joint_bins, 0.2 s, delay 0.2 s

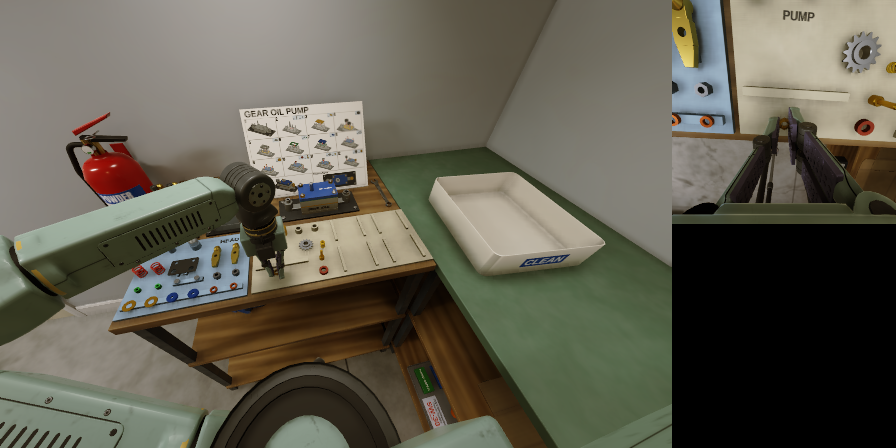R joints -74 108 82 130 71 84 -57, 580 33 45, 0 0 -100, -1 -100 0, 11. Torso joints 600. Camera 234 -23 512, 68 -20 -70, -28 -96 0

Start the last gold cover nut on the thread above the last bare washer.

156 131 128 102 124 136 70 14 127
